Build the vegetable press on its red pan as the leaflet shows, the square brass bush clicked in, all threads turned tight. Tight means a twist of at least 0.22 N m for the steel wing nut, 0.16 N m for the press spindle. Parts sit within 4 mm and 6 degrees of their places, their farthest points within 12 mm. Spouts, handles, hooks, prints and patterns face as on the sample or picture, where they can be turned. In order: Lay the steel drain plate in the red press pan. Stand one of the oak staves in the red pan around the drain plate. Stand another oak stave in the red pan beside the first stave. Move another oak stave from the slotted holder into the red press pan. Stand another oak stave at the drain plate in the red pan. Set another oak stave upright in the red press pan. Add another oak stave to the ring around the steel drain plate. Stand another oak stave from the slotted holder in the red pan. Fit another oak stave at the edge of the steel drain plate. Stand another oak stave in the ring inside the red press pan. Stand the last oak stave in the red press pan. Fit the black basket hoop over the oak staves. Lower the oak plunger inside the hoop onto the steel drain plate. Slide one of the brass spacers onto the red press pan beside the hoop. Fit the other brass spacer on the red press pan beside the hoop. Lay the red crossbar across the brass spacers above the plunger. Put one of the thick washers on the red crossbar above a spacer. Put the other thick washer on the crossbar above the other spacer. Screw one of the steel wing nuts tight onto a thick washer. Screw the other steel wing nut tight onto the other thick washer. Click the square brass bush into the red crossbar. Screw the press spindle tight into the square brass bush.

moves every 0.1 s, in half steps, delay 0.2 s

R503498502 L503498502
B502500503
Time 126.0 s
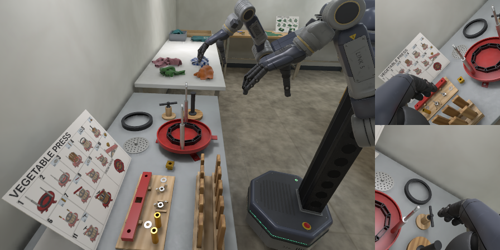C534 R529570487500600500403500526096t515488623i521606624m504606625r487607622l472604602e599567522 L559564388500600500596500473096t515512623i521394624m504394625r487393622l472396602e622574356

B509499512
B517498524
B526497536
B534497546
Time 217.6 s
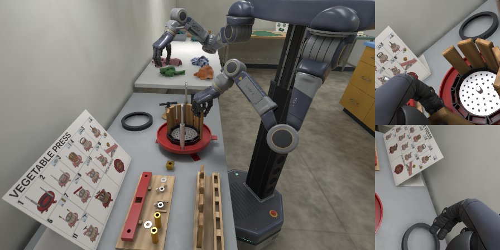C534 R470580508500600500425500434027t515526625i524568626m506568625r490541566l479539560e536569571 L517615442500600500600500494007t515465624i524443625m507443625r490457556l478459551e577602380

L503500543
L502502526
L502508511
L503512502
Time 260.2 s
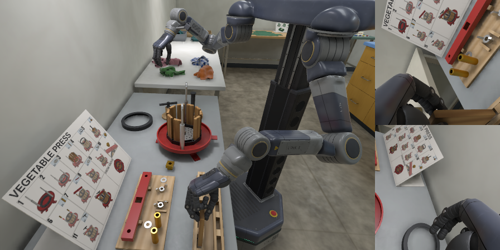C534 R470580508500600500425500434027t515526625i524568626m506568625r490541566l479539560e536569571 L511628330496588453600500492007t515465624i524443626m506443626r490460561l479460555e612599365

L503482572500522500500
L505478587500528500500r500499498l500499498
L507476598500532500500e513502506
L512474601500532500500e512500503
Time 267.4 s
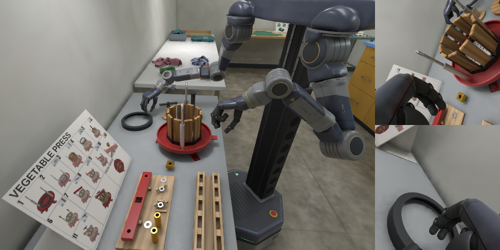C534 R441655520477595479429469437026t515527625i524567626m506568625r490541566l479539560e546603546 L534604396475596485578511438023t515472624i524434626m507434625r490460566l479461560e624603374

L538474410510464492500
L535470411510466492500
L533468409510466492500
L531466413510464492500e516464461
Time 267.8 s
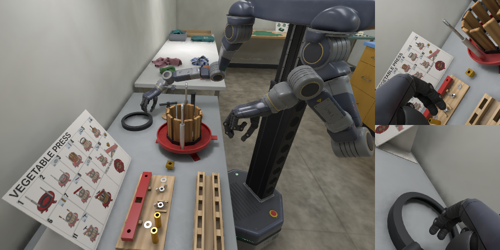C534 R441655520476595479429469437026t515527625i524567626m506568625r490541566l479539560e545603546 L543597374485598488593510465023t515472624i524434626m507434625r490460566l479461560e631600372

L531466417510464492500e515460459
L526466424509468494500e510460463
L522466433507470493500
L520468441506472494500
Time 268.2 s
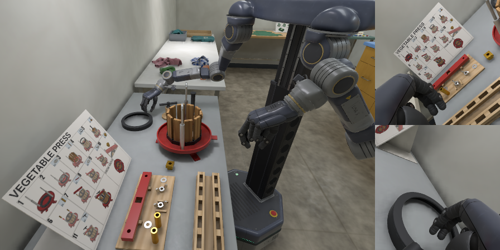C534 R441655520476595479429469437026t515527625i524567626m506568625r490541566l479539560e545603546 L550590356493599493599506491023t515472624i524434626m507434625r490460566l479461560e635592364

L517470449506476494500
L514474457505480496500
L513476463505482496500
L512480472504486498500
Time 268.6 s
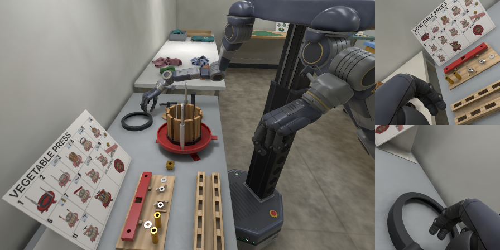C534 R441655520476595479429469437026t515527625i524567626m506568625r490541566l479539560e545603546 L553584345498600497600503508023t515472624i524434626m507434625r490460566l479461560e635586360

L509484479503488499500
L507490486501492498500
L505492489501494498500
hold
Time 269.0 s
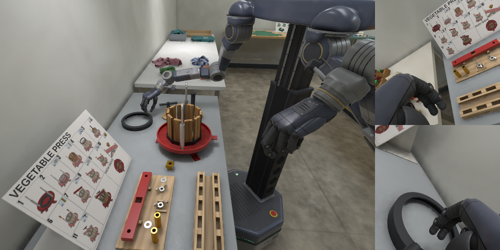C534 R441655520476595479429469437026t515527625i524567626m506568625r490541566l479539560e545603546 L555580339500600500598500519023t515472624i524434626m507434625r490460566l479461560e635582356

hold
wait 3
R499498502 L502500504
hold
hold
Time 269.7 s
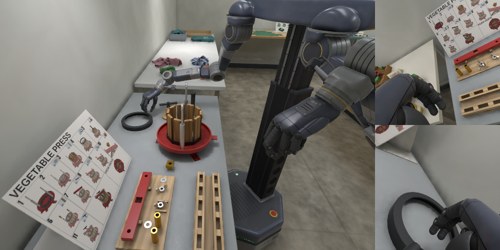C534 R441655520476595479429469437026t515527625i524567626m506568625r490541566l479539560e545603546 L555579339500600500598500521023t515472624i524434626m507434625r490460566l479461560e635581355

hold
R502516501
R502534501
R502542501
R502538501t500505500i500495500m500496500
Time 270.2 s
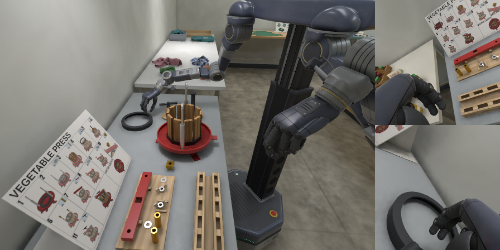C534 R441657520476595479429469437026t515527625i524567626m506568625r490541566l479539560e545603546 L555579339500600500598500521023t515472624i524434626m507434625r490460566l479461560e635581355

R500522500t500506500i500494500m500495500
R500508500i500494500m500495500
R502502501t500500499i500493500m500495500
Ri500494500m500495500
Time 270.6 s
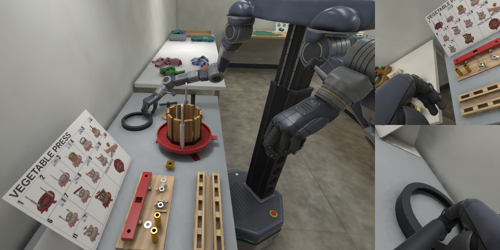C534 R441664520477595479429469437018t515530625i524563626m506564625r490541566l479539560e543604543 L555579339500600500598500521023t515472624i524434626m507434625r490460566l479461560e635581355

R502502501t500498500i500499499m500495500
R502502501m500494500
Rt500503500i499495499m500499499
Rt501511497i499491498m500496497r500500498l500500498
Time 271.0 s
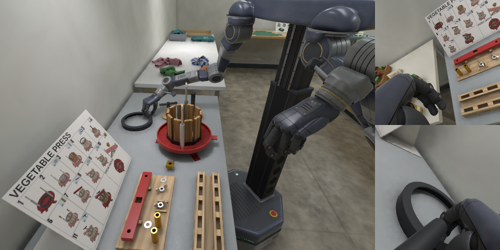C534 R441665520476595479429469437015t515529624i524559626m506559626r490541566l479539560e543604543 L555579339500600500598500521023t515472624i524434626m507434625r490460566l479461560e635581355

Rt502518495i498488497m499493496r500500497l501500497
Rt502520493i498489496m499491496
R500496500t502520493i497488496m499491496r500500497l501501497
R500478500r500500497e506496509
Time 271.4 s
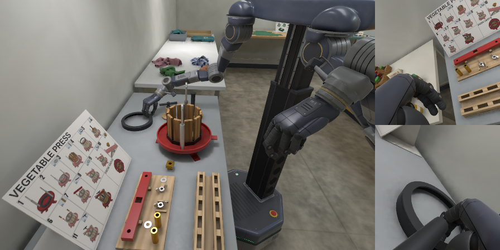C534 R441665520477595479429469437012t515531624i524557626m506558625r490540563l479539558e543604543 L555579339500600500598500521023t515472624i524434626m507434625r490460566l479461560e635581355

R502458501t502518494i497487496l501500498e512494515
R503450502r500500497l500500498e512494515
R502452501e508494513
R503468499i497486494m500490495r500501497l500500498e504496508
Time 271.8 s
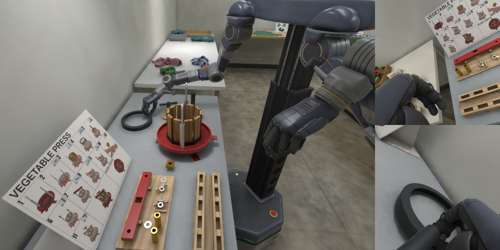C534 R441661520477595480429469437011t514532624i524558626m506558626r490540561l479540555e544603545 L555579339500600500598500521023t515472624i524434626m507434625r490460566l479461560e635581355

R503488499496500502500e503498502
Rl500501498
hold
R502494501t505518494r499501499
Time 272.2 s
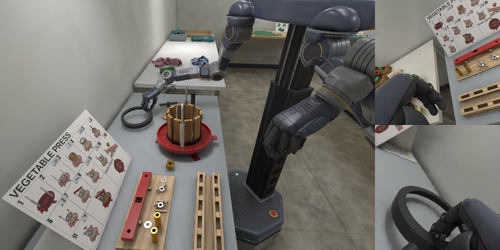C534 R441655520477595479429469437012t513532624i524558626m506559626r490541558l479540553e545602546 L555579339500600500598500521023t515472624i524434626m507434625r490460566l479461560e635581355

R503478499499498502500
R504460501499494502500m499489494l500501499
R512444500497484501500r500501499
R514434500496474499500
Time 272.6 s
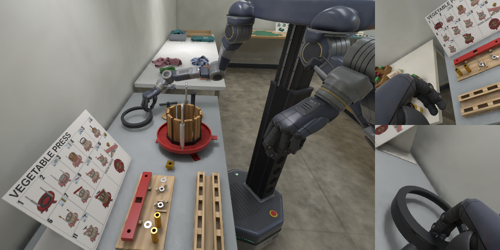C534 R441654520477595479429468437012t514532624i523558626m506559626r490542557l478541552e545602547 L555579339500600500598500521023t515472624i524434626m507434625r490460566l479461560e635581355

R517430497496468499500
R519430493494464501500e472466532
R519432489493462500500
R519436486494462498500
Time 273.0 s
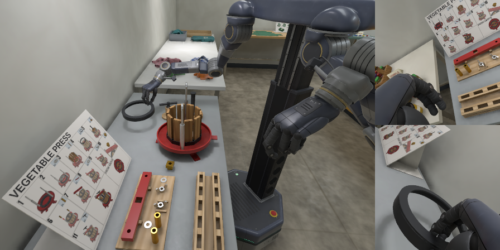C534 R444641519482595474441468426011t514532624i523558626m506559626r490543556l478542551e543598552 L555579339500600500598500521023t515472624i524434626m507434625r490460566l479461560e635581355

R519438482496464499500
R517440478496464499500
R517440471494462498500
R514442464494462498500e450462503
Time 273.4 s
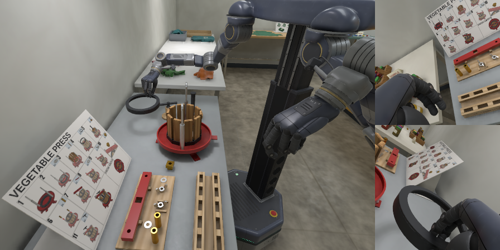C534 R448627516491594467463466413011t514532624i523558626m506559626r490543556l478542551e535590557 L555579339500600500598500521023t515472624i524434626m507434625r490460566l479461560e635581355

R513444456494464498500e449464497
R514446447494464498500e447470489
R517450437494462498500e447474482
R521456432494462498500
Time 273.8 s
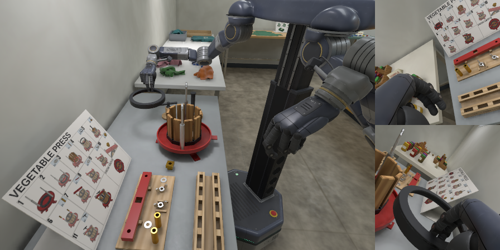C534 R451615508502593463488464408011t514532624i523558626m506558626r490543556l478542551e525583558 L555579339500600500598500521023t515472624i524434626m507434625r490460566l479461560e635581356

R525464430494464498500
R530472429496464499500
R540484433496462499500e465492470
R550492439495464497500e473498472
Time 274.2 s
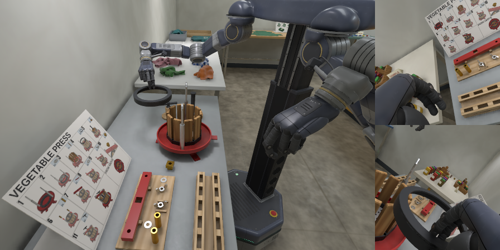C534 R455606493514592463514461409012t514532624i523558626m506558626r490543556l478542551e514578553 L555579339500600500598500521023t515472624i524434626m507434625r490460566l479461560e635581356

R556502451495466497500e485506476
R559508462494468498500e492512480
R556512473494472498500
R554514480497476498500
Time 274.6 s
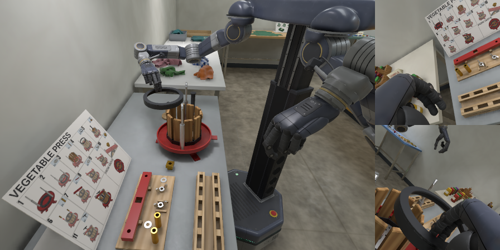C534 R466604480524591466538459417012t515532624i523558626m506558626r490543556l478542551e509578547 L555579339500600500598500521023t515472624i524434626m507434625r490460566l479461560e635581356

R546514485497480498500t504517495i498485494m500490495
R541516489497482498500
R532514492497486498500
R522512495498492499500
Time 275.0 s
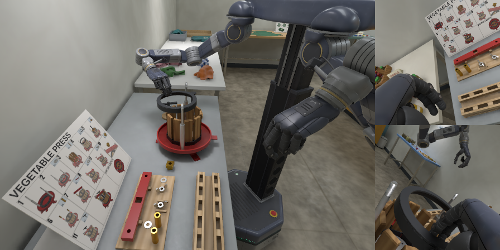C534 R477608475531590469552457426012t515531624i524558626m506558626r490543556l478542551e510581545 L555579339500600500598500521023t515472624i524434626m507434625r490460566l479461560e635581355

R513514499498496499500
R505514503
R501508503499500497500
hold
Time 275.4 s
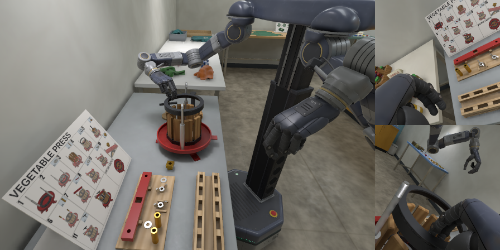C534 R482611473534590471557456431012t515531624i525557626m507558626r490543556l478542551e511584544 L555579339500600500598500521023t515472624i524434626m507434625r490460566l479461560e635581355

hold
hold
R504498501501500503500
R506498499503500507500
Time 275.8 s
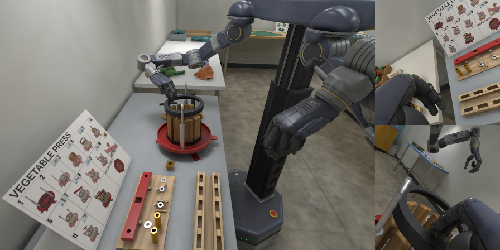C534 R482613473534589471557456431012t515531624i525557626m507558626r490543556l478542551e511584543 L555579339500600500598500521023t515472624i524434626m507434625r490460566l479461560e635581355

R506498499503500509500e501492510
R503498499505500511500
R502502501
R502506501
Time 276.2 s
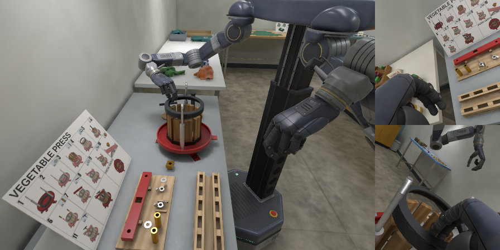C534 R482613473530592474559460430012t515531624i525557626m507558626r490543556l478542551e511583544 L555579339500600500598500521023t515472624i524434626m507434625r490460566l479461560e635581355

R502510501
R502514501t505518495
R503514502
R503514502
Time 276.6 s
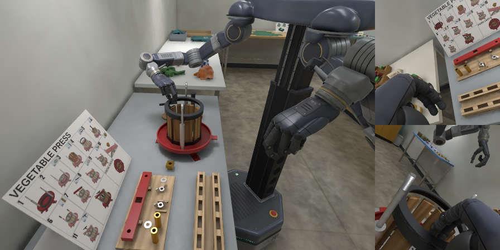C534 R482615473527593475560463429012t515531624i525557626m507558626r490543556l478542551e511583545 L555579339500600500598500521023t515472624i524434626m507434625r490460566l479461560e635581355

R502516501
R502514501
R502506501
R502500501
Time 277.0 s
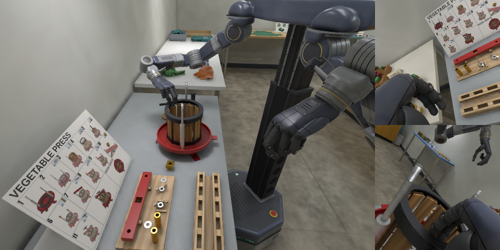C534 R482619473527593475560463429012t516531624i525557626m507558626r490543556l478542551e512585544 L555579339500600500598500521023t515472624i524434626m507434625r490460566l479461560e635581355

hold
hold
R502498501500500500500t502509498i498492498m499495498
R502496501t499500500i500499500m500499500
Rt500499500i500501500m500502500
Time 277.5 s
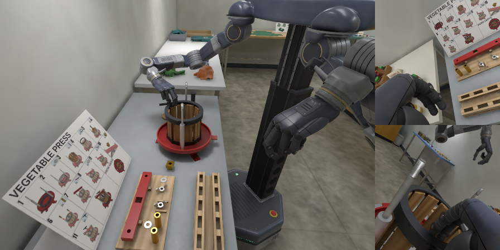C534 R482620473527593475560463429012t516531624i525557626m507558626r490543556l478542551e512585544 L555579339500600500598500521023t515472624i524434626m507434625r490460566l479461560e635581355

R502496501t501497500i500503500m500503500
R502496501t501497499i500504499m500504499
R502494501t500495500i500510500m500508500r500499502l500499501
R502480501t499498500i499508499r500497503l501497503
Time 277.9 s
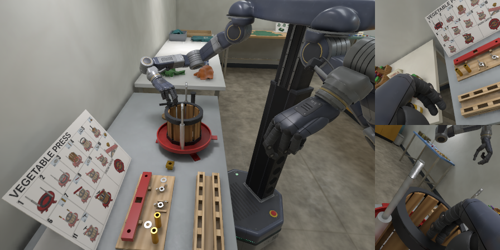C534 R482619473527593475560463429017t516528624i525559626m507561626r490543556l478542551e512585544 L555579339500600500598500521023t515472624i524434626m507434625r490460566l479461560e635581355

R501466503m500505500r500498506l501498505
R498464506t499493500i499510499m500510499r500499504
R497466512499498502500t500492500i499510500m500510499r500500503l500500502e492480509
R495464530501494506500r500500502l500500502e490468519
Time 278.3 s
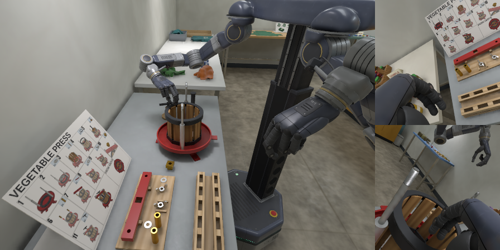C534 R482616473527593475560463429028t515525624i525567625m507568626r490540559l479539554e512584544 L555579339500600500598500521023t515472624i524434626m507434625r490460566l479461560e635581355

R496464550503488507500t500496500r500500502e488450533
R503470572502482511500r500500502e494432549
R511478589503476514500r500500502l501500502e505422558
R522488598505472515500r500500502e514418559
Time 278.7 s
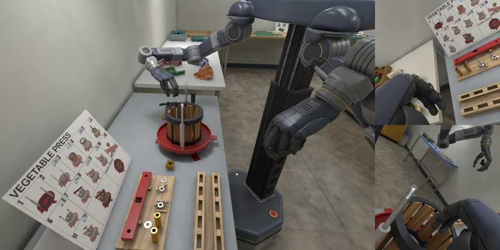C534 R481608479525594477565466432045t515517624i524577625m507577625r490540563l478539557e510577549 L555580339500600500598500521023t515472624i524434626m507434625r490460566l479461560e635581356

R529498598505472515500r500500502e525420557
R537508594505474515500l500500501e532422553
R544516586503474514500e540428548
R550522576504478512500e545446541
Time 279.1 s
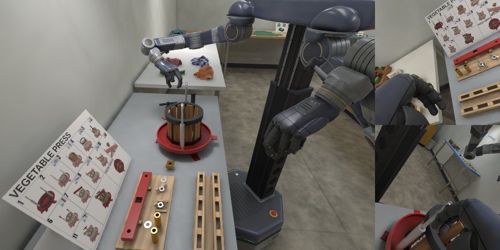C534 R485606502517597485582478447046t515516624i524577625m507578625r490540565l479539559e516556565 L555579339500600500598500521023t515472624i524434626m507434625r490460566l479461560e635581356

R555528565503480509500e545456534
R556532554502484508500e546474528 Le504494498
R553532542502488508500e547492524
R550532533501490506500
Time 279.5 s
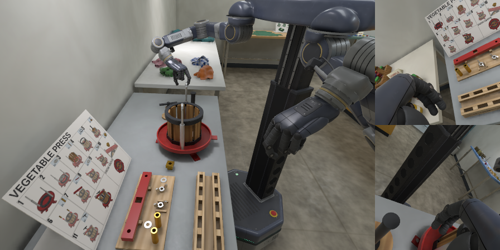C534 R496611518510599489591486461046t515516624i524577625m507578625r490540566l479539559e526546573 L555579339500600500598500520023t515472624i524434626m507434625r490460566l479461560e635581355

R545530527502492504500
R534524520
R529520514501496503500e517488507
R521516509e505478503
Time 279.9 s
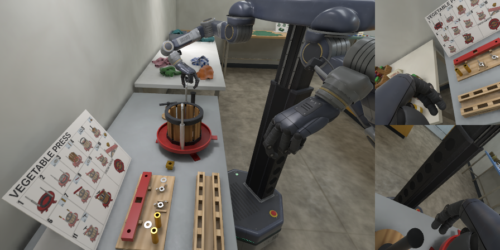C534 R505618525507599491594490466046t515516624i524577625m507578625r490540566l479539559e533547576 L555579339500600500598500520023t515472624i524434626m507434625r490460566l479461560e635581355

R513512506e497480501
Re500494500 L502500501
R503500502
hold
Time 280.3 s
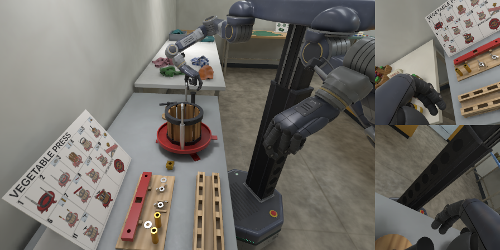C534 R510622527506599491594492468046t515516624i524577625m507578625r490540566l479539559e536544577 L555580339500600500598500520023t515472624i524434626m507434625r490460566l479461560e635581355

hold
hold
hold
R501514498
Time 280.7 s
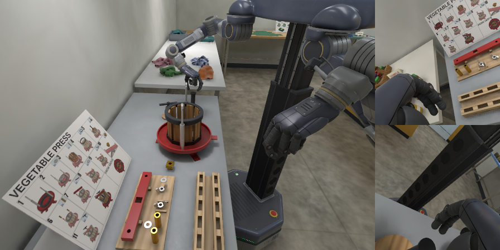C534 R510622527506599491594492468046t515516624i524577625m507578625r490540566l479539559e536545577 L555579339500600500598500521023t515472624i524434626m507434625r490460566l479461560e636580356

R501530498
R501534498
R501530498t500504500i500496500m499496500
R503520499t500512500i500488500m499488500
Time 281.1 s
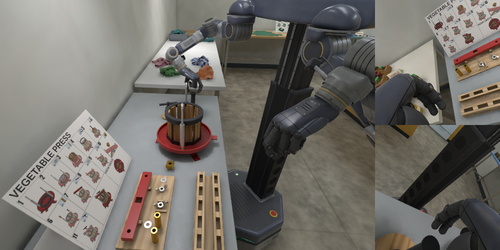C534 R510626527506599491594491468046t515516624i524577625m507578625r490540566l479539559e535547577 L555579339500600500598500521023t515472624i524434626m507434625r490460566l479461560e636580356

Rt500512500i500488500
R502502501t500511500i500489500m500489500
Rt500502499i500499499m500500499
Rt501507498i499499499m500498499r500500498l500500498
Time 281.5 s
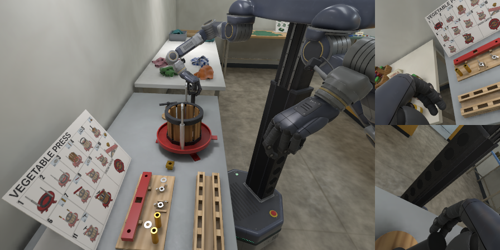C534 R510630526506599491594491468027t515525625i524567626m506568625r490540566l479539559e535550576 L555579339500600500598500521023t515472624i524434626m507434625r490460566l479461560e636580356

R502500501t501510497i499498499m500498498r500500497l501500497
R503502499t500507498i499498499
Rt500507499i500495499m500495499r500500497l501501497
R503500499t500505499m500495499r500500497
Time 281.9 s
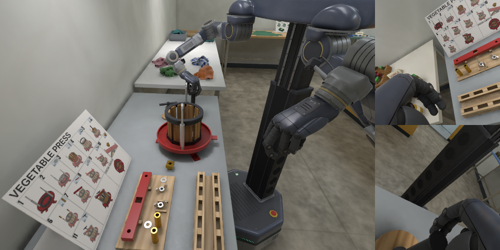C534 R510630527506599491594492468022t516529623i523566625m506567625r490540564l479539557e535550576 L555579339500600500598500521023t515472624i524434626m507434625r490460566l479461560e636580356

R500500500l500500498
R500500500t500507499r500500497l500500498
Rm500496499l500500498
R502500501
Ri499496499r500501498l500501498
